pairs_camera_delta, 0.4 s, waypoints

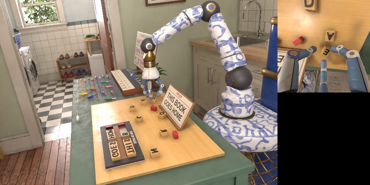R 69 14 1153, 10 95 30, 21 -32 93, 45, tips 0 -31 147, 26 15 147, -26 15 147. Base. Camera 480, -11 -93 -35

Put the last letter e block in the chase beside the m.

position x=+2 y=+17 z=+6 rotation rx=+0.0 ry=-1.2 rz=-0.6 grip=-17 thumb thumb_x=+0 thumb_y=+11 thumb_z=+0 index index_x=-9 index_y=-5 index_z=+0 middle middle_x=+9 middle_y=-5 middle_z=+0 | base forward=+0 left=+0 turn_left=+0.0
